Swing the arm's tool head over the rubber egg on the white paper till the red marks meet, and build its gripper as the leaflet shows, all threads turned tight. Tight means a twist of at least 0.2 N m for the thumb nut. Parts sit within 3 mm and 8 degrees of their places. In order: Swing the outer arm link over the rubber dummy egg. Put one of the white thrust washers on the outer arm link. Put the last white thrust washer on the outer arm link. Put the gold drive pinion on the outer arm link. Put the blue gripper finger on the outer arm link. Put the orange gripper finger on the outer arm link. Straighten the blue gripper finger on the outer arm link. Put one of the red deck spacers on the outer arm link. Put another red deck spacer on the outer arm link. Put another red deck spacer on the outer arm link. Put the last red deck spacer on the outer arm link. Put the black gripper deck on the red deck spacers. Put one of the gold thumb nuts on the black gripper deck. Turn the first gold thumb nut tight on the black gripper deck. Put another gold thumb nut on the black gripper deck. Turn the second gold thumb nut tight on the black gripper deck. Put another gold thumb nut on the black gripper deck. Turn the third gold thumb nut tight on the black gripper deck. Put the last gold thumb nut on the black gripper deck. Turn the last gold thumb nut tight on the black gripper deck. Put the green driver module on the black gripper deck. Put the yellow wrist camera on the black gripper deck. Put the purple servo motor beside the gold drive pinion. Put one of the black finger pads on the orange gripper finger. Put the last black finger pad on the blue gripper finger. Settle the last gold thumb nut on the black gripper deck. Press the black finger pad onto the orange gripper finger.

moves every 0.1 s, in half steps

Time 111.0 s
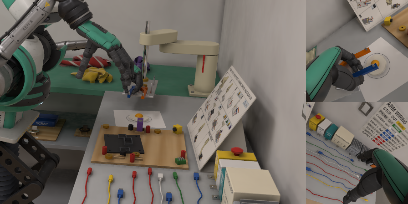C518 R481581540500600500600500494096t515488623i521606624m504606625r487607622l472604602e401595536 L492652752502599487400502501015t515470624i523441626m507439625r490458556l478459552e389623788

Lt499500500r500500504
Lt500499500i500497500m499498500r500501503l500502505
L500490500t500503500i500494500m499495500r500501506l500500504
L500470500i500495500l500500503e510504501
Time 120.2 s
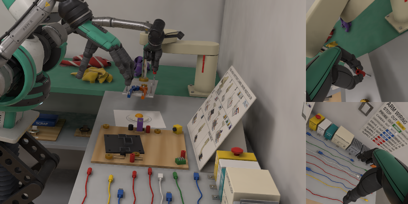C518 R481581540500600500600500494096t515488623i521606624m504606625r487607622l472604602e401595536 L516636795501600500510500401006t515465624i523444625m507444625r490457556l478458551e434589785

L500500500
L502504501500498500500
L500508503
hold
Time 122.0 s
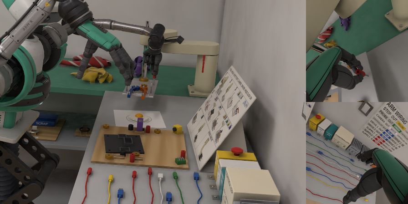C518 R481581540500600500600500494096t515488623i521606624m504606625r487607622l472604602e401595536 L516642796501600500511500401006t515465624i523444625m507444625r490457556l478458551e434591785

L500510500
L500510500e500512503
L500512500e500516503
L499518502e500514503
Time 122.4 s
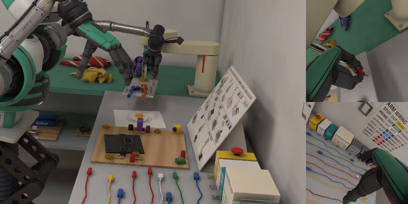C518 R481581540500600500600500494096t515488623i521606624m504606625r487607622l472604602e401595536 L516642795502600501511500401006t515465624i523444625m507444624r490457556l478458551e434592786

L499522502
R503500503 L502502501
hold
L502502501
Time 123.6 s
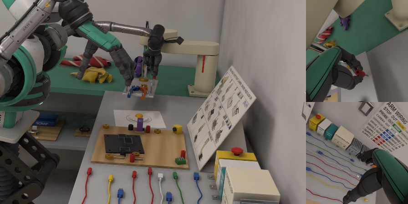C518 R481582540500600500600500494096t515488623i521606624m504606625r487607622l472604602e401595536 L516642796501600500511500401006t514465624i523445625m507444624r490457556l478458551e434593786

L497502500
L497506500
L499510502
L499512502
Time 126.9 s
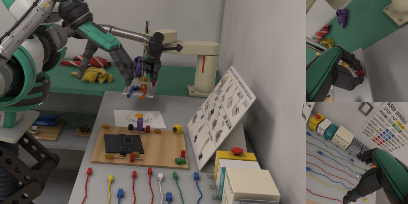C518 R481582540500600500600500494096t515488623i521606624m504606625r487607622l472604602e401595536 L516650796501600500511500401013t514469624i523441625m506441625r490457556l478458551e434595786

L500498500t501502500m500495500r500501503l500501503
Lr500502507l501502506
Lt501500500i500498500m500498500l501501503
L500486500t500503500i501496500m500496500r500500504l501502503
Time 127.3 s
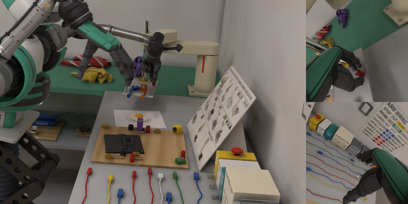C518 R481582540500600500600500494096t515488623i521606624m504606625r487607622l472604602e401595536 L516650796501600500511500401021t515471624i523435625m506435625r490459562l478460556e434595786

L500466500r500500502l501501503
L500448494r500500502
L502440486500502500500l500500502
L508454460500508503500r500500502
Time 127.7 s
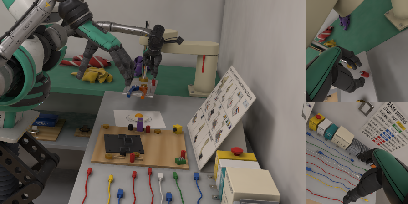C518 R481581540500600500600500494096t515488623i521606624m504606625r487607622l472604602e401595536 L516641795501600500511500401027t515474624i524432625m506432625r490459565l479461559e434593786

L513478430500512503500
L515496405500516500500
L517504394500518500500
L517506391500518500500e539476473
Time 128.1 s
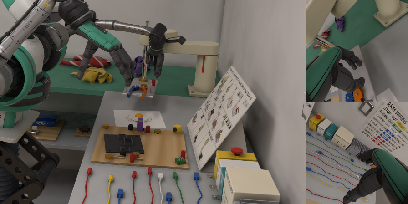C518 R481582540500600500600500494096t515488623i521606624m504606625r487607622l472604602e401595536 L519638776500600501500501400028t515474624i524432625m506432625r490459566l479461559e440590783

L517506391499518502500
L517504391497518500500
L518506389497518500500
L518508389500518500500
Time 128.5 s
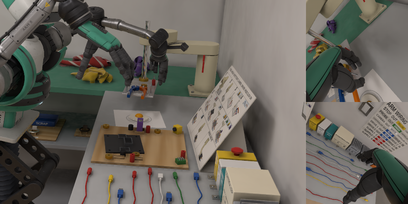C518 R481582540500600500600500494096t515488623i521606624m504606625r487607622l472604602e401595536 L523639753500600500487500401028t515474624i524432625m506432625r490459566l479461559e449586775

L519508392500518500500
L519510392499518502500e550486445
L517510391497518500500e547486443
L517512391498518499500e548490435
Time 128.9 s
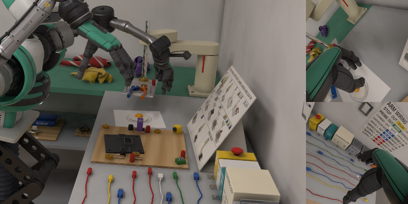C518 R481582540500600500600500494096t515488623i521606624m504606625r487607622l472604602e401595536 L527642730499600500474500404028t515474624i524432625m506432625r490459566l479461559e460583764

L517514391498518499500
L519516392500518500500
L519516392499518502500
L517518391497516500500
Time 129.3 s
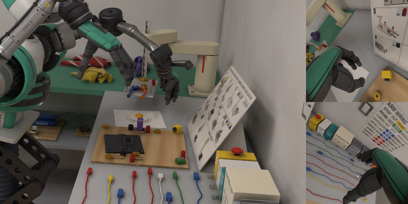C518 R481581540500600500600500494096t515488623i521606624m504606625r487607622l472604602e401595536 L531645706499600500461500408028t515474624i524432625m506432625r490459566l479461559e469583749

L516518392498516499500
L517520394500516500500
L519522392500518500500
L519522392498518499500
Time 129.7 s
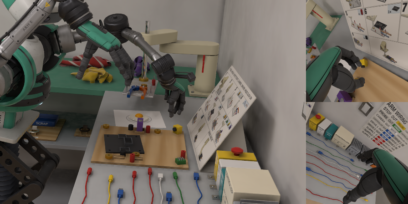C518 R481582540500600500600500494096t515488623i521606624m504606625r487607622l472604602e401595536 L535649683499600500451500413028t515474624i524432625m506432625r490459566l479461559e476586730

L517522394498516499500
L517522394498516499500
L519522392498516499500
L518522397498516499500
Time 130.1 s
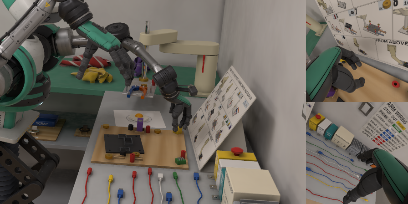C518 R481582540500600500600500494096t515488623i521606624m504606625r487607622l472604602e401595536 L539654660498600500441499420028t515474624i524432625m506432625r490459566l479461559e477592710

L515524402500516497500e486556412
L513526427500512497500e485560432
L507532458498506499500e490548457
L506524484e494528479
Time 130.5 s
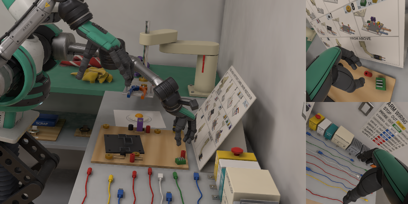C518 R481582540500600500600500494096t515488623i521606624m504606625r487607622l472604602e401595536 L542660644498600500434499425028t515474624i524432625m506432625r490459566l479461559e475602694

hold
L502500501
hold
hold
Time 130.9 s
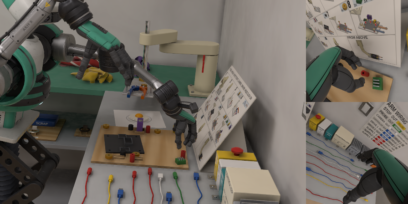C518 R481581540500600500600500494096t515488623i521606624m504606625r487607622l472604602e401595536 L542662644499600500434499425028t515474624i524432625m506432625r490459566l479461559e474604693

L502510501501502498500
L503524503e499524504
L503532503500500497500e500534503
L502530504e500532503
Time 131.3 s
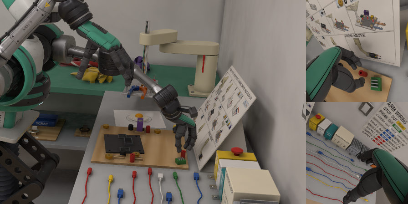C518 R481582540500600500600500494096t515488623i521606624m504606625r487607622l472604602e401595536 L542666644500600500433500425028t515474624i524432625m506432625r490459566l479461559e474608694

L500520500e499520502
Le498510499
hold
Lt500499500i500501500
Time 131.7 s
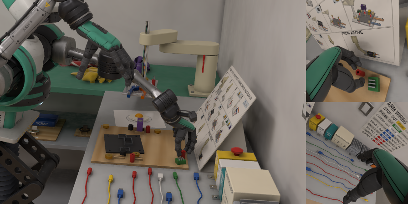C518 R481581540500600500600500494096t515488623i521606624m504606625r487607622l472604602e401595536 L543669644500600500434500425028t515474624i524432625m506432625r490459566l479461559e474611694

Lt500495500i500505500m500504500
hold
Lt500496500i500505500
Lt500496500i500505500m500504500
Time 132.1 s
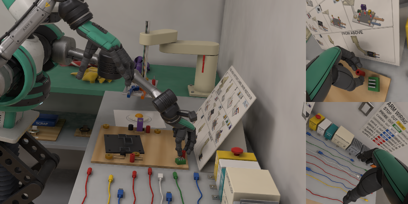C518 R481582540500600500600500494096t515488623i521606624m504606625r487607622l472604602e401595536 L543669644500600500434500425019t515470624i524437625m506435625r490459566l479461559e474611694

Li500505500
Lt500496500i500505500m500504500
Lt500496500i500505500m500504500
Lt500496500i499505500m500504501
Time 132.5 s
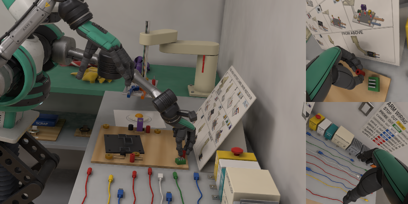C518 R481582540500600500600500494096t515488623i521606624m504606625r487607622l472604602e401595536 L543669644500600500434500425011t515467624i524442626m506440625r490459566l479461559e474611694

Lt500501500i499500500m500504501
Lt500498499i499502499m501500500
Lt501488496i499506497m500503497r500500498l500500499
Lt502480493i498510497m500506496r500500497l501500497
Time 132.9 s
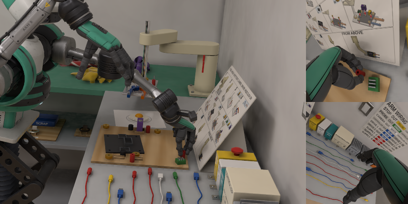C518 R481582540500600500600500494096t515488623i521606624m504606625r487607622l472604602e401595536 L543669644500600500434500425009t515467624i524443625m507441625r490459566l479461559e474611694

hold
L498484506m499508497r500500497l501499497
L495466512t501485495r500500497l501499497
L488460535
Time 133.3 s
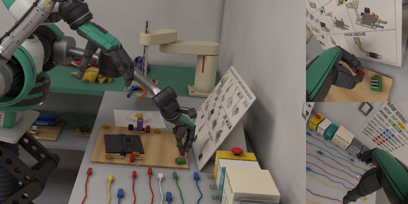C518 R481582540500600500600500494096t515488623i521606624m504606625r487607622l472604602e401595536 L542665645501600500434500425006t515464624i523444626m506442625r490459562l479460555e475609696

L479466564499502502500r500500497l500500498
L473470587499504502500t502483494i498510496m500508496l500500498
L468472599t502480493i498511496m500509496r500500497
L465472605502504501500t502478491i498512495m500510495l500499498
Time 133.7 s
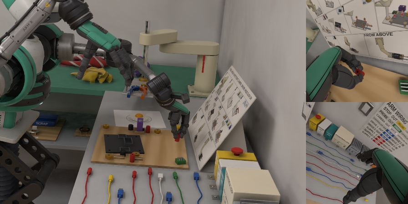C518 R481582540500600500600500494096t515488623i521606624m504606625r487607622l472604602e401595536 L537659662501600499432500427006t515464624i523444626m506442625r490459559l479460553e479605719

L464472603r500499498
L464470603500504503500
L465470605m500511495r499499499l500499499
L465472605500502503500
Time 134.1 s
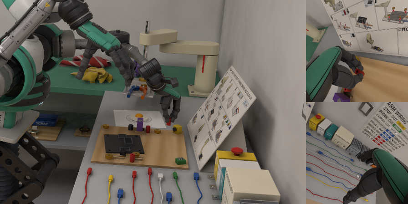C518 R481582540500600500600500494096t515488623i521606624m504606625r487607622l472604602e401595536 L529653683501600499430500428005t515463624i524445625m506442625r490459557l479459551e475601743

L467474603502504501500
L467474603502504501500i497510496r500499499
L464474603
L464476603500504503500
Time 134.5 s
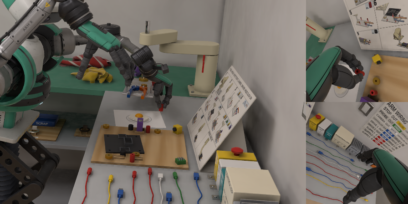C518 R481582540500600500600500494096t515488623i521606624m504606625r487607622l472604602e401595536 L522647705501600500429500430005t515463624i524445625m506441625r490458556l478459551e464599764

L465478605
L465478605500492500500
L467478603500478500500
L467480603502470501500
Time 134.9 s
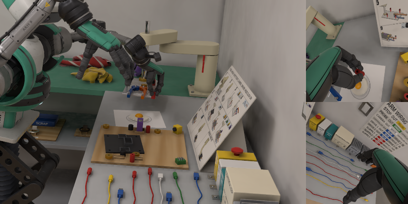C518 R481581540500600500600500494096t515488623i521606624m504606625r487607622l472604602e401595536 L515643727501600499433500426005t515463624i524445625m506441625r490458556l478459551e448599779

L467482603502466501500
L465484605502464501500
L465484605502462501500
L465484605502462501500t501479492m499512494r500499499
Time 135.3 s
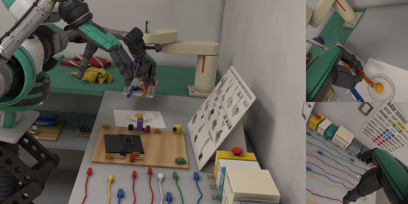C518 R481582540500600500600500494096t515488623i521606624m504606625r487607622l472604602e401595536 L507639749500600499454500411005t515463624i524445625m506441625r490458556l478459551e434601787

L465486605502464501500
L465488605502464501500
L467488603500464500500
L465486605500464500500t500484494i498509496m501509495
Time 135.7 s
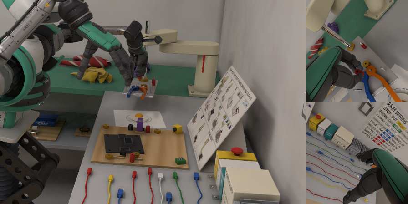C518 R481582540500600500600500494096t515488623i521606624m504606625r487607622l472604602e401595536 L500636771500600499479499402005t515463624i524445625m505442625r490457556l478459551e422602791

L465486605502464501500t500486495i499507497m501508496
L466490598502464501500
L470494590503466500500t501483494i498509497m499510495
L477504567503476500500t501480492m499511494
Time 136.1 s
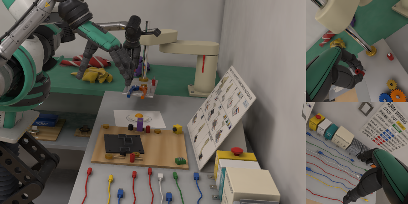C518 R481581540500600500600500494096t515488623i521606624m504606625r487607622l472604602e401595536 L492634792500600499504499400006t515464624i524445625m506441625r490457556l478459551e413603792

L487516539500486500500t501483494i498508497m500510495
L494516516t501482493i498509496
L498508506t500486495i498507497m500508496
hold
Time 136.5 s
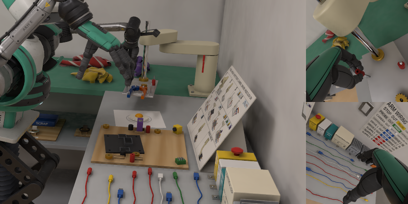C518 R481582540500600500600500494096t515488623i521606624m504606625r487607622l472604602e401595536 L490637798500600499511499401005t514464624i525445625m506441624r490457556l478459551e411603792

hold
L500502497503500500500t501486495
L500506494
hold
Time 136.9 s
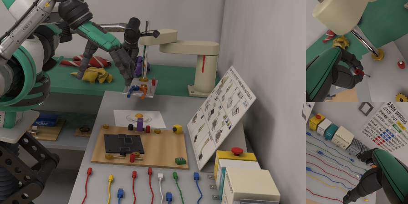C518 R481582540500600500600500494096t515488623i521606624m504606625r487607622l472604602e401595536 L490638798500600500511500401006t514464624i524445625m506441624r490457556l478459551e411603792

hold
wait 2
L500502500
hold
L500504500
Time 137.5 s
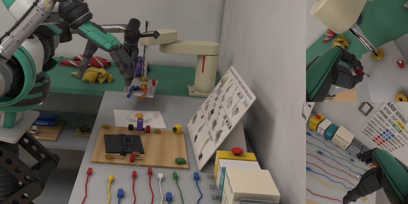C518 R481582540500600500600500494096t515488623i521606624m504606625r487607622l472604602e401595536 L490638797500600501511500401006t514464624i524445625m506441624r490457556l478459551e411603792

L499506502
L499510502
L500510500
L500510500
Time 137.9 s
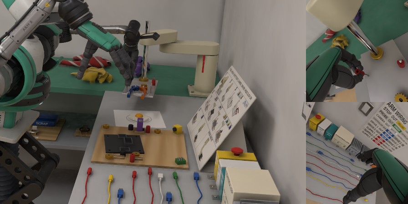C518 R481582540500600500600500494096t515488623i521606624m504606625r487607622l472604602e401595536 L490640798500600501511501401006t514464624i524445625m506441624r490457556l478459551e411603792

L500510500
L498510499
L498510499
L500510500
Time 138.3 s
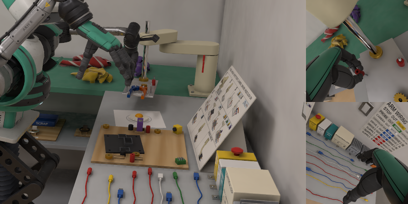C518 R481582540500600500600500494096t515488623i521606624m504606625r487607622l472604602e401595536 L490642797501600501511501401006t514464624i524445625m506441624r490457556l478459551e410604792

L500512500
L500516500t501483494i498508497m500509496
L500518500t502481493i498509497m500510496
L502522501t502479492i498510496m500512495
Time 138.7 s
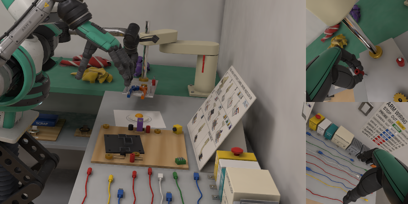C518 R481582540500600500600500494096t515488623i521606624m504606625r487607622l472604602e401595536 L490643797501600501511501401005t514464624i524445625m506441624r490457556l478459551e410604792

L503500503i497510496
hold
L498486499
hold
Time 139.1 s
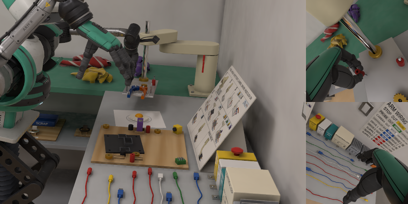C518 R481581540500600500600500494096t515488623i521606624m504606625r487607622l472604602e401595536 L490643797500600501511501401005t514463624i524445625m506441625r490457556l478459551e410604792

hold
hold
Lt502486495i498507497m499509496l500499500
L500496500
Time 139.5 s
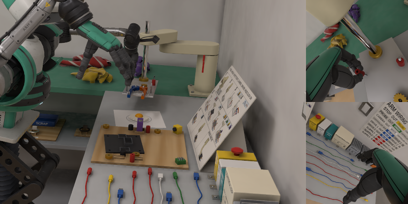C518 R481581540500600500600500494096t515488623i521606624m504606625r487607622l472604602e401595536 L490643797500600501511501401005t514464624i524445625m506442625r490457556l478458551e410604792

hold
Lm500508496
hold
L500502500
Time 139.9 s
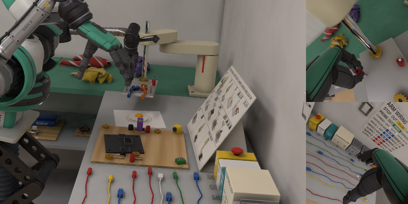C518 R481582540500600500600500494096t515488623i521606624m504606625r487607622l472604602e401595536 L490643798500600501511500401006t515464624i524444625m505442624r490457555l478458550e410603792

L500506500
L500508500
L499510502
L499512502
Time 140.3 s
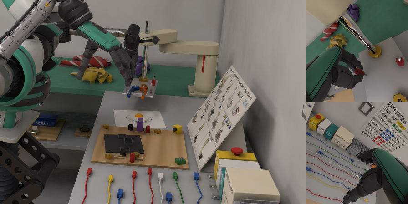C518 R481582540500600500600500494096t515488623i521606624m504606625r487607622l472604602e401595536 L490644798501600501511500401006t515464624i524444625m505442624r490457555l478458550e410604792

L498512499
L498512499
L500510500
L500510500
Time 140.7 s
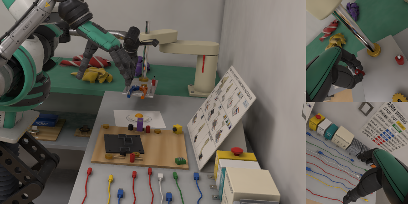C518 R481582540500600500600500494096t515488623i521606624m504606625r487607622l472604602e401595536 L490647798500600501511501401006t515464624i524444625m505442624r490457555l478458550e410604792

L500510500
L500510500t500486495
L500510500
L500512500
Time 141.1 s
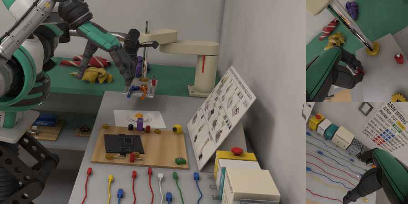C518 R481582540500600500600500494096t515488623i521606624m504606625r487607622l472604602e401595536 L490649798500600501511501401006t515464624i524444625m505442624r490457555l478458550e410604792

L500510500
hold
Lt500485494i499508497
Lt501482494i498509497m500509496
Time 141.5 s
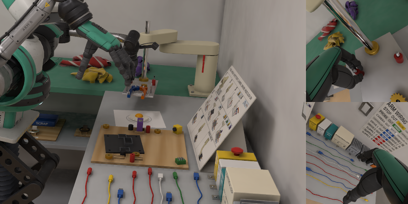C518 R481582540500600500600500494096t515488623i521606624m504606625r487607622l472604602e401595536 L490650797501600501511501401006t515464624i524444625m505442624r490457555l478458550e410604792

Lt501480492i498510496m500510495
Lt500488496i498506498m500506497
Lt500498500i500501500m500501500
Lt500501500i500499500m500499500
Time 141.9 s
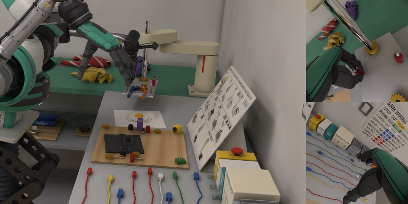C518 R481582540500600500600500494096t515488623i521606624m504606625r487607622l472604602e401595536 L490650797501600501511501401006t515464624i524444625m505442624r490457555l478458550e410604792

Lt500502500i500498500m500498500
Li500498500m500498500
Lt500502500i500497500m500497500
Lt500504500i500495500m500496500
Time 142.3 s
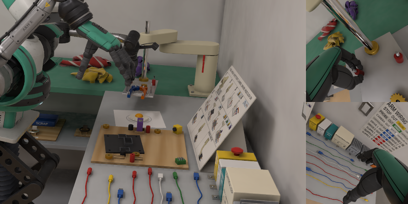C518 R481582540500600500600500494096t515488623i521606624m504606625r487607622l472604602e401595536 L490651798500600501511501401011t514467624i524442625m505439624r490457555l478458550e410604792

Li500497500
Li500496500r500502504l500502503
Li500497500m501500501l500501503
L499492502t501504500i500494500m501496501r500502507l500501504
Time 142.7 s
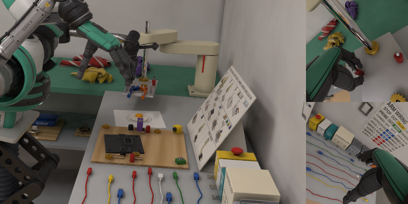C518 R481582540500600500600500494096t515488623i521606624m504606625r487607622l472604602e401595536 L490650798500600501511501401018t514470624i524437625m505436624r490459558l478459553e410604792

L499472502r500500504l500501502
L500452497r500500503l501503504
L502440491t500502500r500500502l501502503
L504446477499506502500i499499500r500500502l501501503
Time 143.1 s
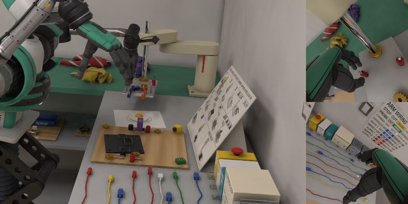C518 R481581540500600500600500494096t515488623i521606624m504606625r487607622l472604602e401595536 L490642797501600500511500401026t515474624i524433625m506432625r490459563l478462557e410603792

L509466452499518502500r500500502
L513488427500528500500r500500502l500500502
L516498408500534500500
L516502398500536500500r500501501
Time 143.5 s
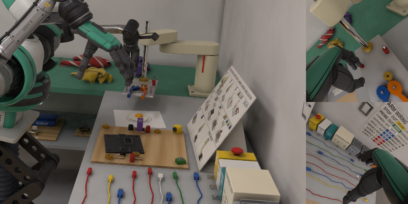C518 R481581540500600500600500494096t515488623i521606624m504606625r487607622l472604602e401595536 L493638783500600500493500400027t515474624i523432625m506432625r490459565l478462559e414603792

L516504392500538500500
L516506392500538500500
L517506394497538500500
L517504394497536500500
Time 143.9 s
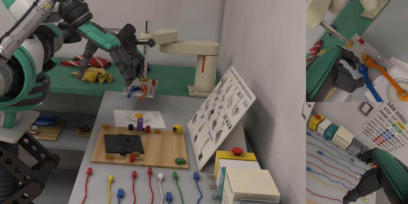C518 R481582540500600500600500494096t515488623i521606624m504606625r487607622l472604602e401595536 L497639760500600501466501406027t515474624i523432625m506432625r490460566l478461559e423603790

L516504392499536502500e557492486
L515504394500538500500
L513506395498538499500
L512510394497538500500
